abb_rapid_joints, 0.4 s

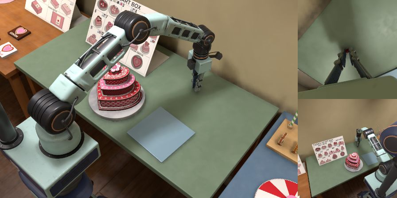R joints 4 63 -15 61 16 57 6, 665 -122 25, 0 0 -100, -43 -90 -1, 13. Torso joints 417. Base. Camera -253 -627 1074, 51 44 -74, 65 -76 -1
MoveAbsJ [3.6,63.1,-14.8,61.0,16.0,57.5,6.2], vmax, fine, tool0;
g_MoveTo 13.1;
Set_torso [417.0];
Set_base [0.0,0.0,0.0];

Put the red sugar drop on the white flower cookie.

MoveAbsJ [2.8,59.8,-15.1,63.8,15.7,58.0,6.4], vmax, fine, tool0;
g_MoveTo 11.7;
Set_base [0.0,0.1,0.0];
